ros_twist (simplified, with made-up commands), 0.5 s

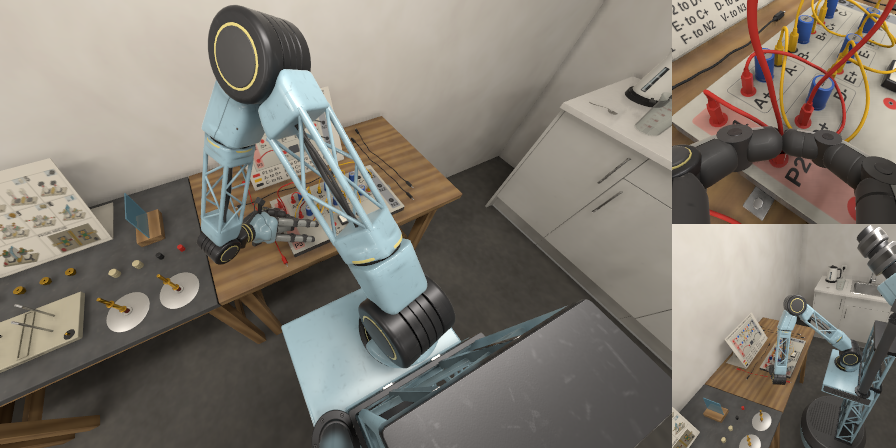R 554 105 65, 43 -75 -50, -85 -52 5, 0, tips 0 -13 158, 30 126 156, 0 7 160, -30 125 157. Base. Camera 3 173 789, 51 -24 -83, -43 -90 0

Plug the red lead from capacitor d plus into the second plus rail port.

twist: {linear: {x: 0.004, y: -0.003, z: 0.021}, angular: {x: 0.00, y: 0.00, z: 0.00}}
gripper: {position: 0.023}
thumb: {thumb_x: 0.000, thumb_y: -0.037, thumb_z: 0.009}
index: {index_x: 0.000, index_y: -0.003, index_z: 0.004}
middle: {middle_x: 0.000, middle_y: 0.055, middle_z: 0.014}
ring: {ring_x: 0.000, ring_y: -0.004, ring_z: 0.004}
cmd_vel: {linear: {x: 0.000, y: 0.000}, angular: {z: 0.000}}
